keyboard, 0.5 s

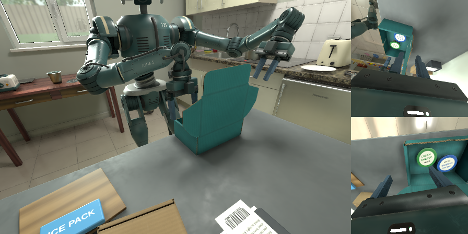R 22 266 534, 5 99 -11, 77 3 64, 98. L 318 161 604, -43 87 -25, 53 2 -85, 32. Base. Camera 1203, -2 47 88, 100 4 0

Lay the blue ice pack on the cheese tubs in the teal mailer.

R> a83 s50 q19 j5
